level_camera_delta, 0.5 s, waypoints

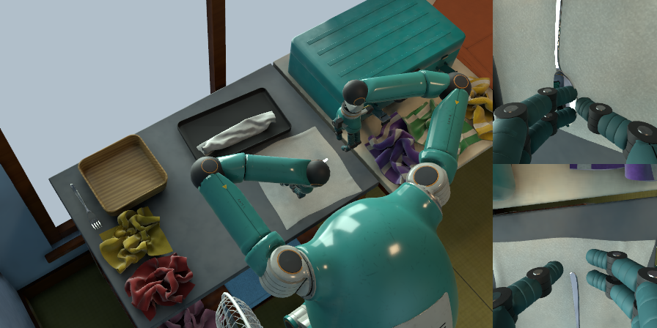R 339 1583 1062, 1 100 -3, 52 -3 -86, 22, tips 0 -20 146, 12 19 147, -12 19 147. L 175 1637 937, -21 90 38, 43 43 -80, 0, tips 0 9 144, 12 -6 146, -12 -5 146. Base. Camera 2466, 2 85 52, 100 -2 0

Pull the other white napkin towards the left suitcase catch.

R500500500499501500500t500500500i500501500m500500500 L503513498500505500501t500484492i500515492m500515492 B500500500
